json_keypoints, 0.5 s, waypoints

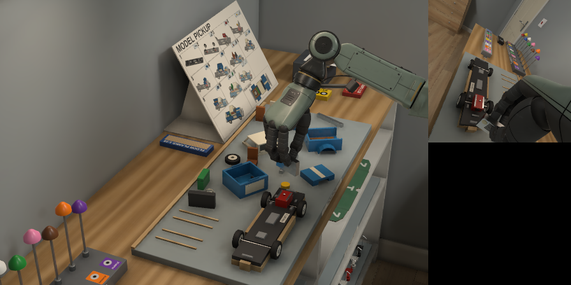R 474 178 122, 1 1 -100, 24 97 1, 7, tips 19 42 148, 30 69 150, 8 69 150, -14 52 67. Camera -189 1366 937, 51 -70 -50, -81 -59 -2
{"arm": {"points": [472.3, 176.5, 241.6, 470.6, 164.2, 121.5, 477.1, 190.9, 121.8], "thumb": [19.5, 42.0, 148.2], "index": [30.4, 68.5, 149.6], "middle": [8.0, 68.6, 149.6], "ring": [-13.6, 52.1, 67.3]}}

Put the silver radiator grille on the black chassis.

{"arm": {"points": [446.5, 211.9, 218.3, 448.3, 204.0, 98.1, 444.8, 223.7, 98.5], "thumb": [20.5, 53.5, 144.9], "index": [29.6, 63.3, 147.6], "middle": [7.3, 63.3, 147.0], "ring": [-13.6, 52.2, 67.3]}}
